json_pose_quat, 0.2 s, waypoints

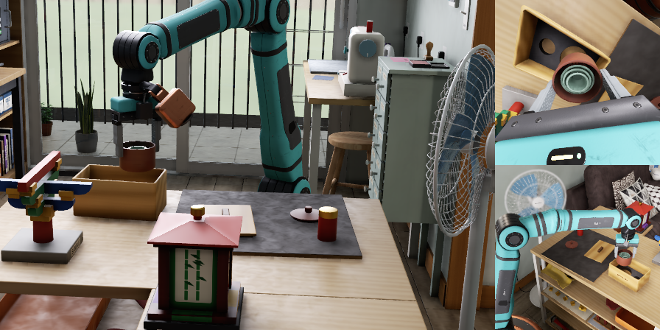R 735 -206 150, 0 1 -100, -77 64 1, 82. Camera 2402 487 613, -93 -24 -27, -26 97 3
{"arm": {"position": [0.735, -0.206, 0.150], "rotation": [0.000, 0.427, -0.904, -0.003], "gripper": 0.082}}

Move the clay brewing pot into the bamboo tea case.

{"arm": {"position": [0.742, -0.213, 0.147], "rotation": [-0.001, 0.424, -0.906, -0.001], "gripper": 0.071}}
